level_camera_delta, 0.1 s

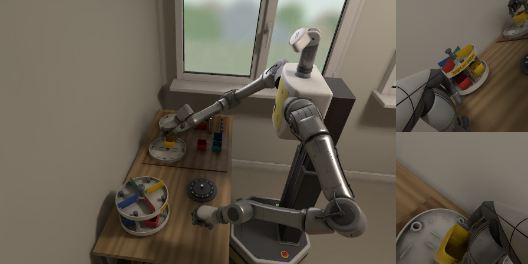R -159 1030 1303, 2 100 0, -99 2 12, 38, tips 12 12 134, 17 84 135, 7 48 68, -11 46 60. L 35 979 669, -19 98 8, 90 21 -38, 12, tips 16 -31 122, 18 -72 124, 7 -47 80, -11 -43 71. Base. Camera 1129, 1 59 80, 100 -2 0

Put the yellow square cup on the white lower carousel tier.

R456507474500500501485t500515499i501485498m500500500r500500500 L500500500500500500499t500501500i500500500m500499500r500500500 B500500500
